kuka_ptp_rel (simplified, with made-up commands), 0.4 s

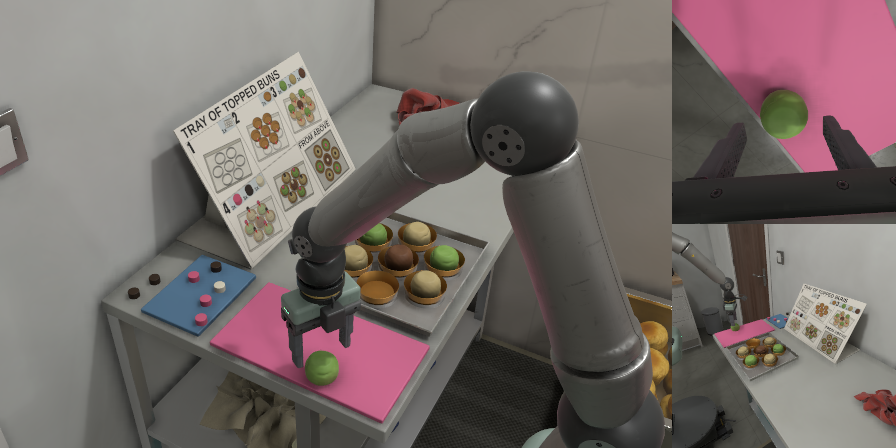R joints -11 19 -9 122 5 39 21, 457 26 71, 0 0 -100, -36 -93 0, 73. Torso joints 471. Base. Camera -30 603 863, 50 -63 -59, -78 -62 0

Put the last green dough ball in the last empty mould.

PTP_REL {A1 0.60, A2 3.12, A3 0.53, A4 0.87, A5 0.85, A6 -3.97, A7 -0.83}
